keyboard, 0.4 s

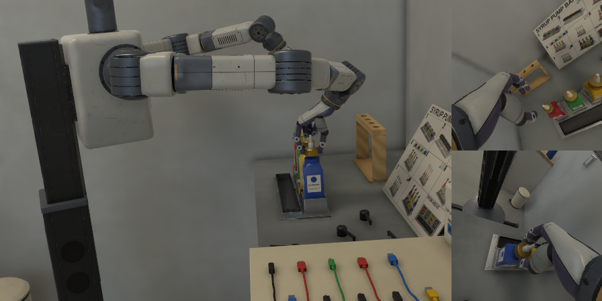R 210 399 1428, 1 100 0, -92 1 39, 30, tips 13 25 124, 24 71 125, 6 68 124, -10 40 62, -21 40 56. L 216 263 1697, 0 100 0, -100 0 3, 49, tips 16 -15 124, 24 -79 125, 6 -79 126, -10 -41 66, -21 -39 60. Base. Camera 587, -2 26 97, 100 9 0

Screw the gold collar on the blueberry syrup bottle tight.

R> d1 e43 x15 thumb 1 1 0 ring 0 1 -3 little -1 0 -2 L> x1
